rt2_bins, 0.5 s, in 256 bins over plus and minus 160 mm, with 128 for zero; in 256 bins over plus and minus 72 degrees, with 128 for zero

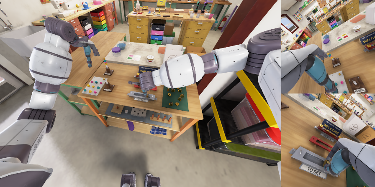R 634 -11 892, -7 2 -100, 97 -24 -8, 4, tips 21 40 153, 24 74 155, 9 55 79. L 763 381 1098, 0 0 -100, -100 0 0, 119, tips 21 13 152, 30 -130 154, 6 -130 154. Base. Camera 168 5 1477, 62 4 -79, 6 -100 0

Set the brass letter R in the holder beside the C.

0 128 128 124 127 124 128 255 128 128 128 128 128 128 128 128 128 128 128 128 128 128 128 0 128 128 128 128 128 128 128 128 128 128 128 128
